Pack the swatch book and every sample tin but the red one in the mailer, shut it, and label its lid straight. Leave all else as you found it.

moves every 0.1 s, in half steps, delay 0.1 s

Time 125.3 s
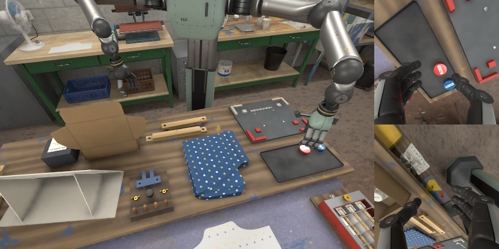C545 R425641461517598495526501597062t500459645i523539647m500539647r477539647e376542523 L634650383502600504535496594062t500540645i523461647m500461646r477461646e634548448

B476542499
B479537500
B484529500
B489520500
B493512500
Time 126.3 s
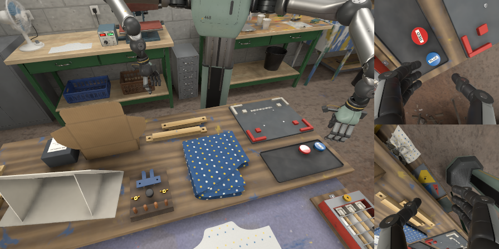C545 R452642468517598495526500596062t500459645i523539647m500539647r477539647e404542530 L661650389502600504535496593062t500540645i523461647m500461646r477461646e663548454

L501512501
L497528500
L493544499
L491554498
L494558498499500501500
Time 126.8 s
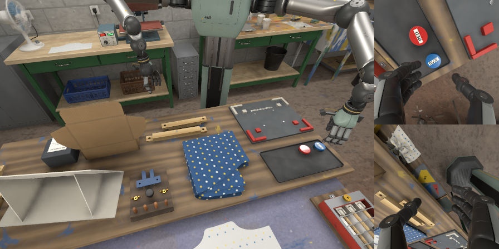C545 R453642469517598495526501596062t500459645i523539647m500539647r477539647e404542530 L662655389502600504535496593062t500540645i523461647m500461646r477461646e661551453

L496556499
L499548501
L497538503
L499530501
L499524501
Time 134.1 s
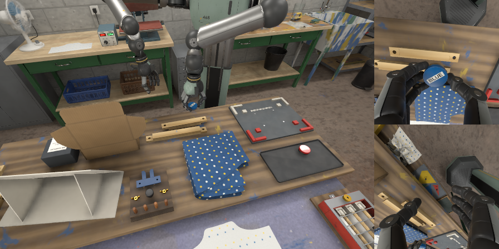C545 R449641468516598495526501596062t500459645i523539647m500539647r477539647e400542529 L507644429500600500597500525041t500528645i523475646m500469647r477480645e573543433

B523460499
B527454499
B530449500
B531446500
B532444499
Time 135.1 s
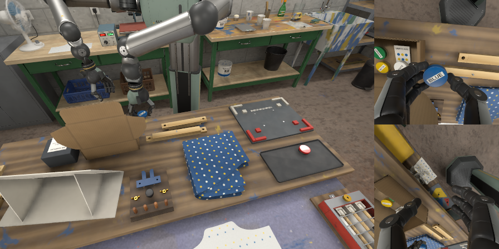C545 R386642452517598495527500596062t500459645i523539647m500539647r477539647e339542514 L445645413500600501597499525041t500528645i523475646m500469647r477480645e512543417

B525458500
B520465500
B516472499
B511481500
B506490500
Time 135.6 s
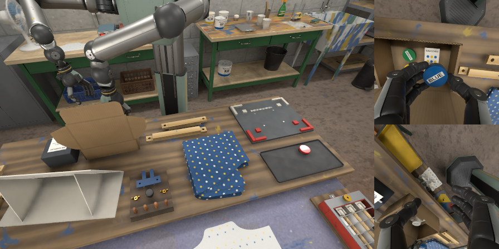C545 R364642446517598495527500596062t500459645i523539647m500539647r477539647e315542508 L422645407500600501597499525041t500528645i523475646m500469647r477480645e488543411

hold
hold
hold
hold
hold
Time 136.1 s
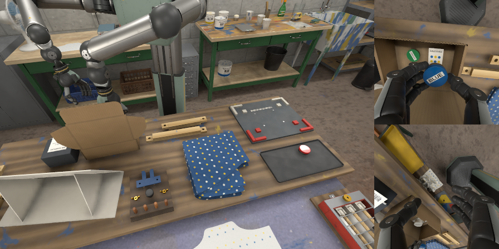C545 R360641445517598495527501596062t500459645i523539647m500539647r477539647e312542507 L418644406500600500597500525041t500528645i523475646m500469647r477480645e485543410

hold
hold
hold
hold
hold
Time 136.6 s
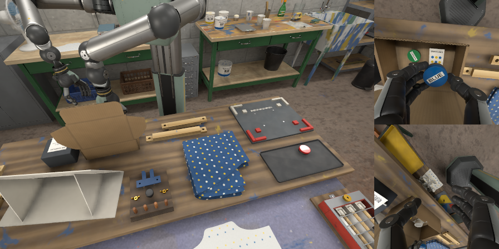C545 R359642445517598495527500596062t500459645i523539647m500539647r477539647e312542507 L417645406500600501597499525041t500528645i523475646m500469647r477480645e485543410

L499512507
L497528513500500497500
L497544516500500494500
L498558514500500494500
L499566510
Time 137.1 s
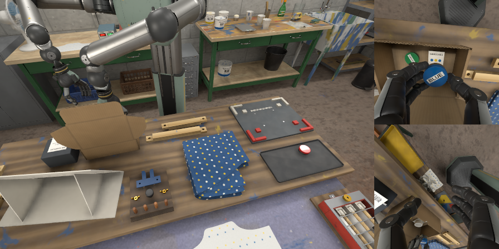C545 R360642445517598495527500596062t500459645i523539647m500539647r477539647e312542507 L417649407502600501597498525041t500528645i523475646m500469647r477480645e481547411

L500568506
L503560503
L501546501
L501534501e488518508
L501522501
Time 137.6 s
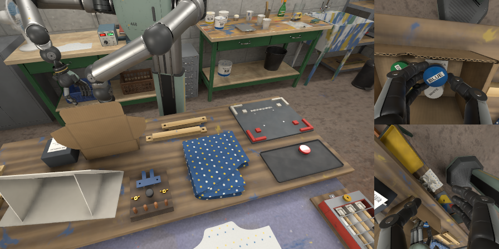C545 R360642445517598495527500596062t500459645i523539647m500539647r477539647e312542507 L416667409504600501597496525041t500528645i523475646m500469647r477480645e477558413

L503510503
L504502501
hold
hold
Lt500492498i500502500m500511498
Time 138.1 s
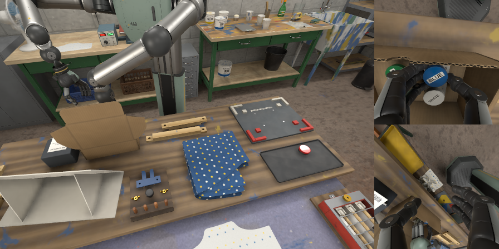C545 R360642445517598495527500596062t500459645i523539647m500539647r477539647e312542507 L416671409504600501597496525041t500528645i523475646m500469647r477480645e476559414

Lt500497499i500501500m500504499
Lt500501500i500499500m500499500r500499500
hold
Lt500501500i500499500m500499500r500498500
Li500498500m500499500r500498500
Lt500503500i500496500m500497500r500496500
Lt500507500i500490500m500494500r500491501
Lt500510500i500486500m500491500r500486501
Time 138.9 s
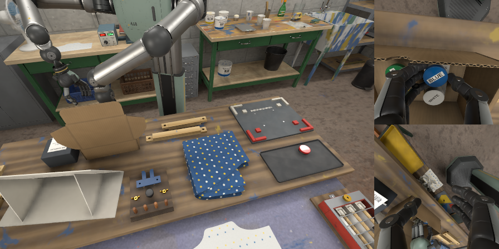C545 R360642445517598495527500596062t500459645i523539647m500539647r477539647e312542507 L416671409504600501597496525047t500530645i523473646m500466647r477477645e476559413

Li500487500r500487501
Li500494500m500497499r500491500
Li500499500r500495500
Lm500502500
Lm500502500
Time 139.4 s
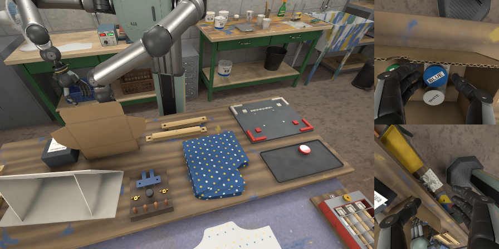C545 R360642445517598495527500596062t500459645i523539647m500539647r477539647e312542507 L416671409504600501597496525063t500540645i523460646m500459646r477462646e476559414

L501496501
L501482501
L503460503
L503436503
L506416502500502500500
L512400505500508500500e519432490
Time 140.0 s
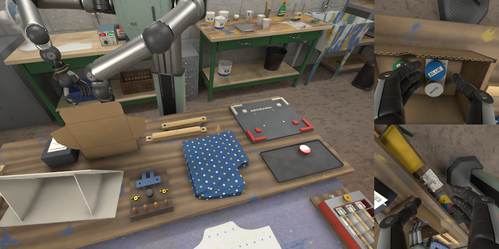C545 R360642445517598495527500596062t500459645i523539647m500539647r477539647e312542507 L416663409504600500597496525062t500540645i523461646m500461646r477461646e478555412

L523396504500520500500
L543400506497540500500e544416493
L561404509496556502500e561398498
L573404511496564502500e575400503
L578404508496570502500e584412508
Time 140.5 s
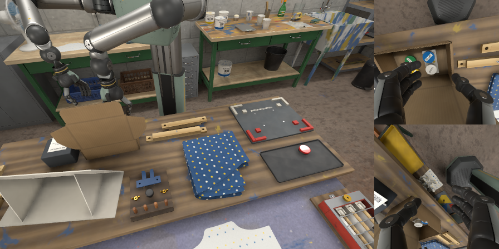C545 R359642445517598495527500596062t500459645i523539647m500539647r477539647e312542507 L424636410502600497600498497062t500540645i523461646m500461646r477461646e490532410

L578416497496576502500
L577428483495580503500
L573450466496580504500
L568470448497580503500
L562494427497582503500
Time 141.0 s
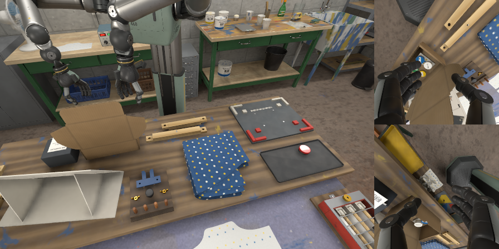C545 R360642445517598495527500596062t500459645i523539647m500539647r477539647e312542507 L445615407494600493572500431062t500540645i523461646m500461646r477461646e517514414

L554516412498580506500
L551532401499576507500
L544540400500572506500
L537538407499564504500
L532534419496556504500e489536485
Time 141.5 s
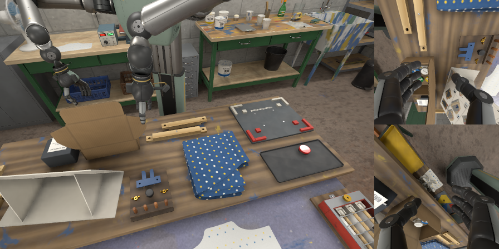C545 R360642445517598495527500596062t500459645i523539647m500539647r477539647e312542507 L459620383486599500507502400062t500540645i523461646m500461646r477461646e532519414

L523524441496542504500e492540485
L518514465497528503500e491528489
L509504484499514501500e491510495
hold
L500498503
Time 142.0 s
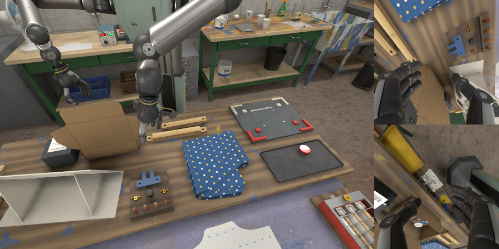C545 R360642445517598495527500596062t500459645i523539647m500539647r477539647e312542507 L465626369483598505473500404062t500540645i523461646m500461646r477461646e530526412

hold
hold
hold
R501494501 L503494503
R501480501e501482496 L503480503e496484499
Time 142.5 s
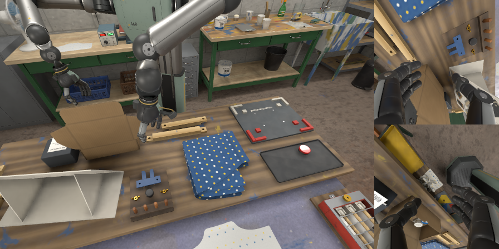C545 R360642445517598495527500596062t500459645i523539647m500539647r477539647e312542507 L465626369483599505473500404062t500540645i523461646m500461646r477461646e530526412

R503464503e501466496 L501464501e494468498
R503452503e501456496 L501452501e494458498
R502452504e501456496 L502452504e496458499
R501456501e501458496 L503456503e496460499
R501464501e502462491 L503466503e494464498
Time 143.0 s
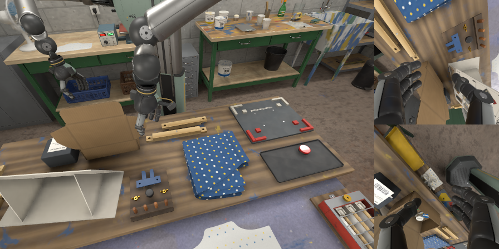C545 R360631445517598495527500596062t500459645i523539647m500539647r477539647e312533508 L465615369483598505473500404062t500540645i523461646m500461646r477461646e530517412

R501482501e502476491 L501484501e493480496
L501496501
hold
R501496501
hold
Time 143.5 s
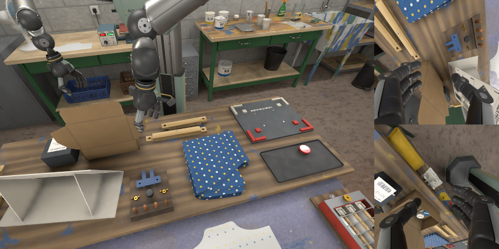C545 R360628445517598495527500596062t500459645i523539647m500539647r477539647e312528507 L465612368483599505473500404062t500540645i523461646m500461646r477461646e530512412

hold
B500496503
B501489509
B501480516
B502471523
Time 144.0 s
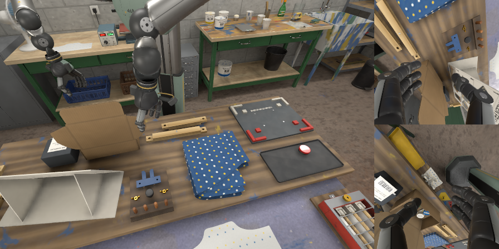C545 R359627444517598495525501597062t500459645i523539647m500539647r477539647e310528506 L466612369483598504475500403062t500540645i523461646m500461646r477461646e529511413

B503462530
B503455535
B503450540
B505444545
B506441548
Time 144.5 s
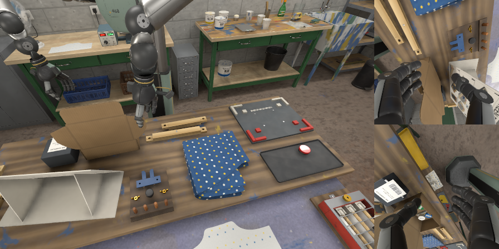C545 R346628436517598497512500599062t500459645i523539647m500539647r477539647e292528492 L462612376483598502488500401062t500540645i523461646m500461646r477461646e521511426

B506439549
B505439549
B505439549
B505441548
B505443546
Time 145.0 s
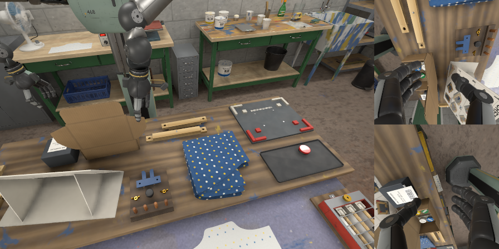C545 R331628421518598501493500600062t500459645i523539647m500539647r477539647e268528466 L456612383483599499507500400062t500540645i523461646m500461646r477461646e505512444

B504449541
B504454537
B503461532
B502468526
B502476519
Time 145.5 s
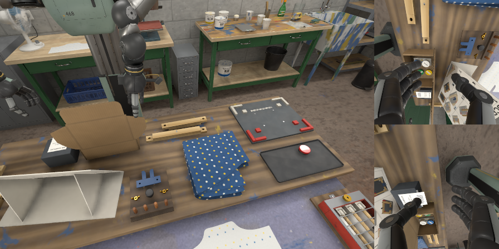C545 R322628407518598504479500598062t500459645i523539647m500539647r477539647e253528442 L451612388483599497521500402062t500540645i523461646m500461646r477461646e490512456

B501485512
hold
hold
hold
hold
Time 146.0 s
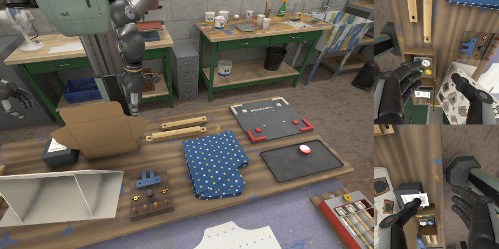C545 R321628405517598504476500597062t500459645i523539647m500539647r477539647e249528435 L450612390483598496524500403062t500540645i523461646m500461646r477461646e486511459

hold
hold
R511496494
R529490483
R549482469
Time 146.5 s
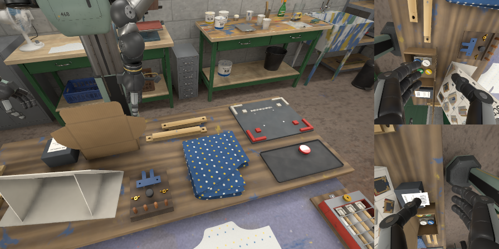C545 R323627403517598504476500597062t500459645i523539647m500539647r477539647e250528434 L450612390483599496524500403062t500540645i523461646m500461646r477461646e486511459

R566478459
R579476450
R586474442
R588472439e594478442
R587470441
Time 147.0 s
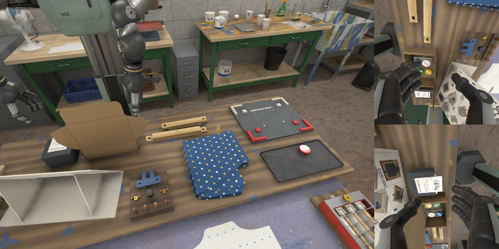C545 R341622391517598504476500597062t500459645i523539647m500539647r477539647e267523420 L451612390483599496524500403062t500540645i523461646m500461646r477461646e486511459

R588470439
R589472442
R581474448499498501500
R565478456
R546484469 L500498503
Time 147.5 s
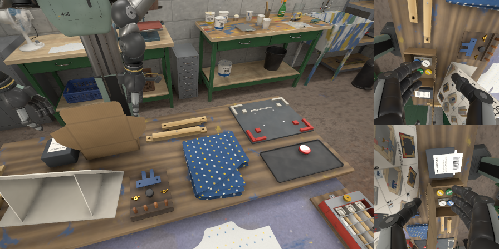C545 R367614374516599505475499597062t500459645i523539647m500539647r477539647e293519410 L451612390483598496524500403062t500540645i523461646m500461646r477461646e486511459

R527488481
R512494492
hold
R497498503
hold
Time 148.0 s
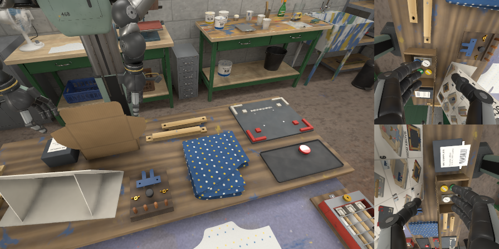C545 R373613370516599504475500597062t500459645i523539647m500539647r477539647e302519408 L451612390483598496524500403062t500540645i523461646m500461646r477461646e486511459

hold
hold
R500498503
hold
hold
R499498504
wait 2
R503516503t500504500i500496500m500496500r500496500 L500516506t500496500i500503500m500503500r500503500
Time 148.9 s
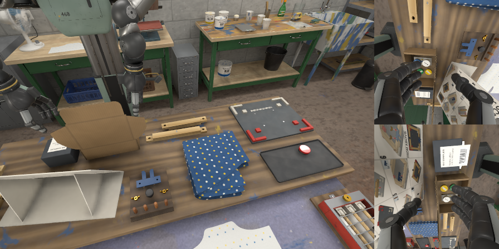C545 R373612370516599504475500597062t500459645i523539647m500539647r477539647e301518408 L451612390483598496524500403062t500540645i523461646m500461646r477461646e486511459

R506532502500500497500t500507500i500493500m500493500r500493500 L500534506t500493500i500507500m500507500r500507500
R509544502t500510500i500490500m500490500r500490500 L500548506500498500500t500490500i500510500m500510500r500510500
R509548502500502500500t500512500i500489500m500489500r500489500 L498554506t500488500i500512500m500512500r500512500
R507548504t500512500i500489500m500489500r500489500e524522494 L495552503t500489500i500512500m500512500r500511500
R506544505t500505500i500494500m500494500r500494500e518524495 L493546502t500497500i500501500m500501500r500501500
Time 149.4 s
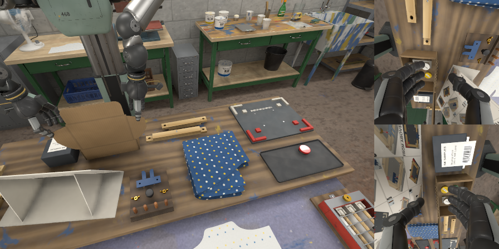C545 R375621370517598505476500597045t500467645i523530647m500530647r477530647e304524407 L451622390483599496525500403045t500532645i523470646m500470646r477470647e487517458

R506536505t500505500i500496500m500496500r500496500e512524495 L493538502t500499500i500500501m500500501r500501500
R504530504t500504499i500498499m500498499r500498499 L493530502t500498500i500502500m500502500r500502500
R500516503t500512496i500494498m500494498r500494498 L495518503i500502500m500502500r500501500
Rt500502500i500499500m500499500r500499500 Lt500492498i500504499m500504499r500504499
Rt500505499i500497500m500497500r500497500 Lt500498500i500503500m500503500r500502500
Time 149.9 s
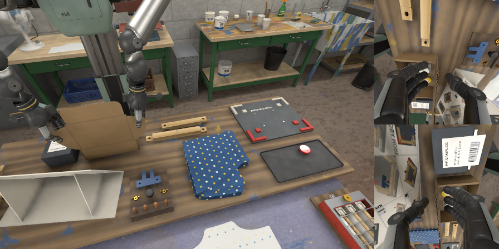C545 R377631371517598505476500597027t500477644i523522646m500522646r477522646e306529406 L449632390483599496525500403034t500526645i523475647m500475647r477476646e485523455

R500498503t500497502i500502501m500502501r500502501 Lt500497500i500502500m500502500
Lt500493498i500504499m500505499r500504499
Rt500497501 Lt500500501i500501500m500501500r500499500
Rt500502500i500497500m500497500r500497500 Lt500499500i500503500m500503500r500502500
Rt500504500i500495500m500495500r500495500 Lt500498501i500504501m500504501r500503501
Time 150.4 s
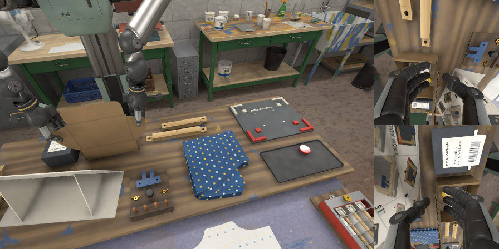C545 R377631371517598504476500597026t500478645i523521647m500521647r477521647e306529406 L449632390483598496525500403023t500520644i523479646m500479646r477479646e485523455

Lt500496500
Rt500504500i500495500m500495500r500495500 Li500505500m500505500r500504500
Rt500504500i500495500m500495500r500495500 Lt500496501i500506500m500506500r500505500
Rt500504500i500495500m500495500r500495500 Lt500496501i500506500m500506500r500505500
Rt500504500i500495500m500495500r500495500 Lt500496500i500505500m500506500r500505500
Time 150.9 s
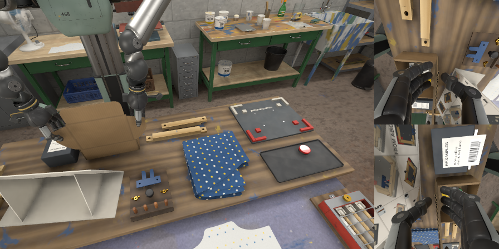C545 R377631371517598504476500597015t500482645i523515647m500515647r477515647e307529406 L449632390483598496525500403015t500517645i523484647m500485647r477483647e485523455

Rt500504500i500495500m500495500r500495500 Lt500495500i500506500m500506500r500505500
Rt500504500i500495500m500495500r500495500 Lt500494500i500506500m500506500r500505500
Rt500504500i500495500m500495500r500495500 Li500506500m500506500r500505500
Rt500504500i500495500m500495500r500495500 Lt500495500i500505500r500505500
Rt500504500i500496500m500496500r500499500 Lt500500499m500501500r500505500
